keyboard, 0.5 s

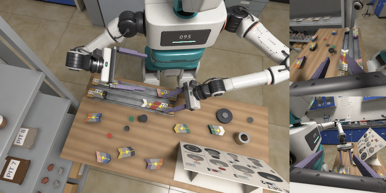R -22 679 397, 92 40 4, -7 25 -97, 128. L 91 901 345, -77 64 -4, -5 0 100, 68. Base. Camera 1032, -2 92 39, 100 2 0

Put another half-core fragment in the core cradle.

L> a1 B 8 0 4.0
